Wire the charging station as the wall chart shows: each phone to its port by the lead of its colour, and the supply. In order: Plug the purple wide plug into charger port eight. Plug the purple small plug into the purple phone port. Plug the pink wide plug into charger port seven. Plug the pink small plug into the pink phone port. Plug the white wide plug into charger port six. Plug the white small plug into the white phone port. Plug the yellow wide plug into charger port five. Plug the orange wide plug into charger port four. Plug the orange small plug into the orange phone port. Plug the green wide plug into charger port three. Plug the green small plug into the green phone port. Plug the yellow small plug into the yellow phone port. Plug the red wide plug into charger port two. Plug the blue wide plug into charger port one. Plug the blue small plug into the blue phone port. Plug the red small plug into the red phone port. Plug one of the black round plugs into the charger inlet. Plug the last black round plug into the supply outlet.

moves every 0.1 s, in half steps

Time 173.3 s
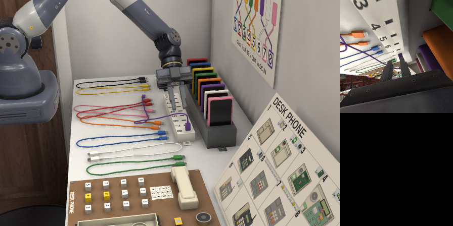C526 R509665588515575436598495517022e449554617

R456486584560508503500
R456492582564508503500
R458494580564508505500
R458492582564506503500
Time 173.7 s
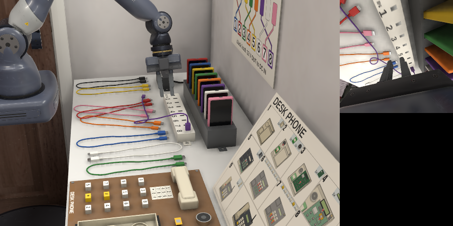C526 R500663606510596475599492508022e438543613

R458492582564506503500
R458490580564508503500
R460488580564508503500
R460486580564508503500
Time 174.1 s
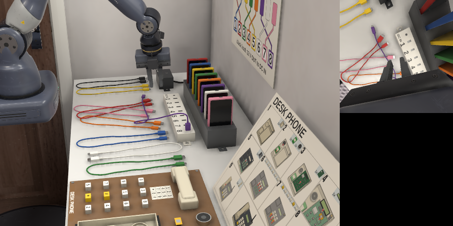C526 R490661623507598520600493499022e432539609

R460488580564506503500
R460490580564506503500
R462500580558506503500
R465512574548506502500
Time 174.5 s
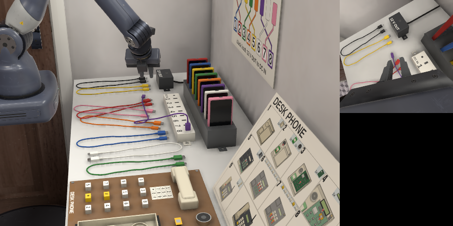C526 R483660639507582556600497492022e435540606

R477530557530504501500
R488542539514502499500
R495538522
R496526508
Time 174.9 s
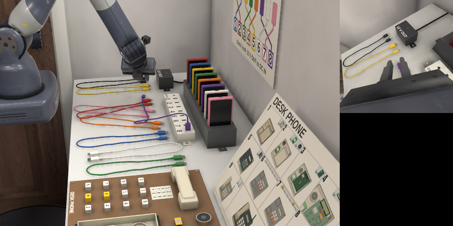C526 R478667651508571570599499490022e443547608

R498512502
hold
hold
hold
R498508498
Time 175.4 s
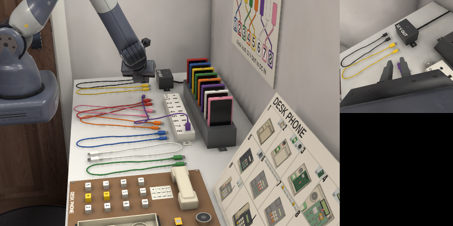C526 R478669651508571570599499490022e444548609

R498520498
R500532500502498502500
R498540500502496502500
R498542500500496500500
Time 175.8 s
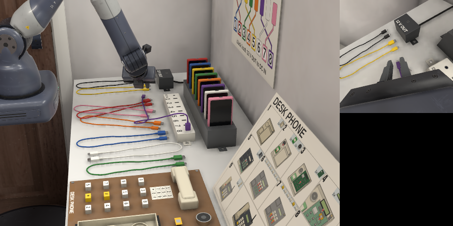C526 R478676651506570571600500491022e449554609

R498540500500496500500
R498534498
R498524498
R498516498
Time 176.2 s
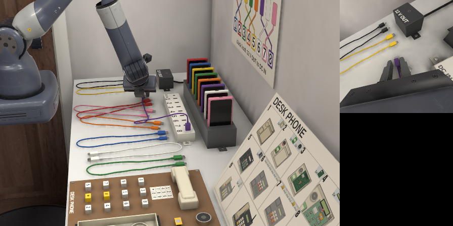C526 R478683651504570571600501493022e454560609

R498510500
hold
hold
R500500500498500500478
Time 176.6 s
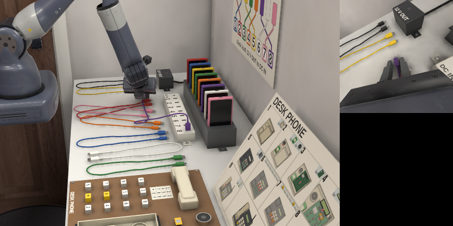C526 R478684651505570571600500493022e455561609

hold
hold
hold
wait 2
R498486500
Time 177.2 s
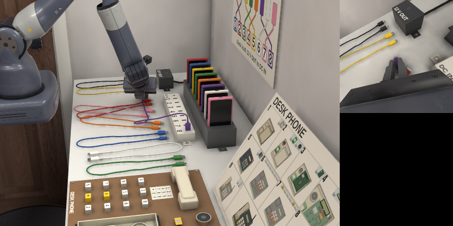C526 R478684651505570571600500493011e455561609

R498466498
R504438490496500500500
R511416479488498499500
R522416461470494499500
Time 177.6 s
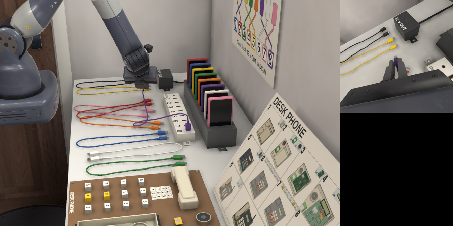C526 R480672649505574568600499494011e446550608

R534432444456494500500
R545444432448494498500
R549454424444492499500
R550456420440492497500
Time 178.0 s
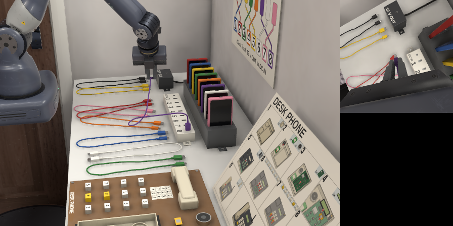C526 R488659635503593537600497500011e433540610

R552456418440492497500
R554456413438492497500
R558454409436492497500
R556452413438492497500
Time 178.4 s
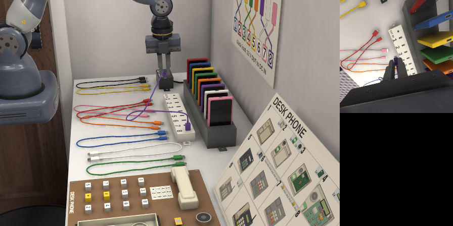C526 R499651619504600499600496506011e432539612

R560450415438492497500
R567454423438492497500
R577462430442494499500
R586476452456494498500
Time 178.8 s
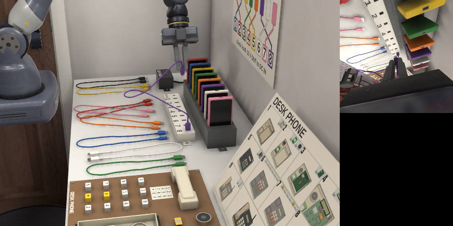C526 R515639600508587451599499514011e439545616

R587490472470496499500
R576500491484498499500
R558508501
R538508504
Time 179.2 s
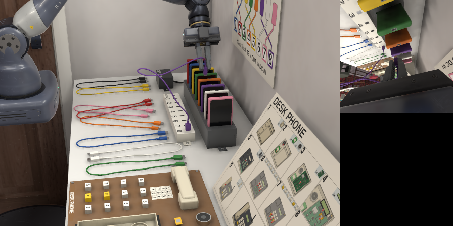C526 R532638597509579440599500515011e451557619

R522506501
hold
R502500500
hold
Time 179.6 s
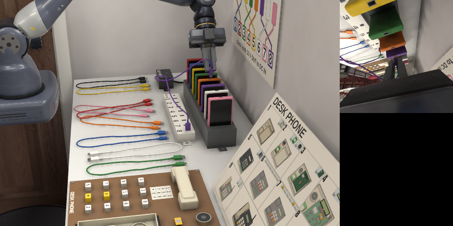C526 R535639597510579440599500516011e453559619

hold
hold
hold
hold
